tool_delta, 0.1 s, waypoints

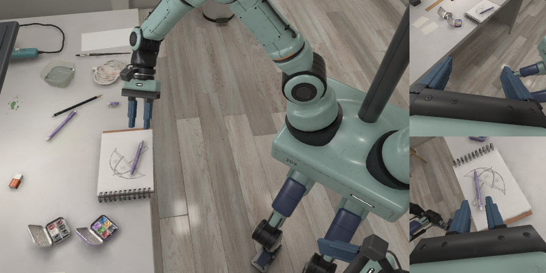R -182 754 648, -10 74 -66, -99 0 15, 31. L 174 607 210, -63 59 50, 72 21 66, 94. Camera 846, 0 78 62, 100 0 0

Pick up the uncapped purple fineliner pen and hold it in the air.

R491500530500500500497 L500500500
